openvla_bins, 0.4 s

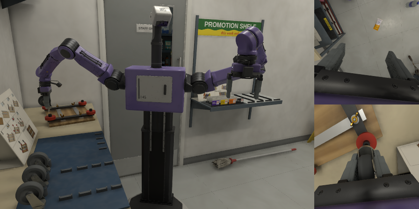R -724 -2 1446, -2 96 27, 25 27 -93, 35. L 333 -37 855, -2 96 27, 99 5 -12, 94. Base. Camera 550, 2 -96 -27

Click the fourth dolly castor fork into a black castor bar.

127 137 131 128 128 128 67 128 128 128 128 128 128 255 128 128 128
